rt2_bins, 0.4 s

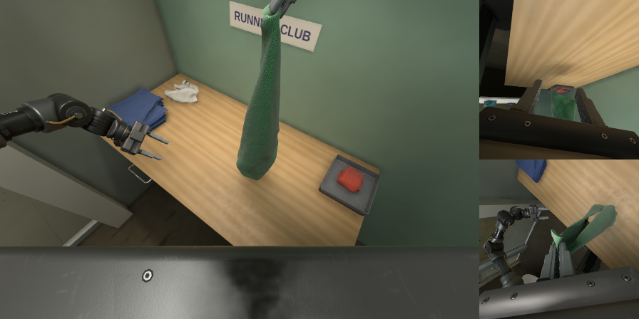R 519 -71 1510, 1 52 -85, 22 -83 -51, 4. L 516 300 1078, -3 -72 -69, 95 -24 21, 59. Base. Head 0 57. Camera 120 0 1624, 54 0 -84, 0 -100 0

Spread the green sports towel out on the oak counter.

0 127 128 128 127 105 165 252 129 119 123 107 142 145 119 128 128 128 128 128
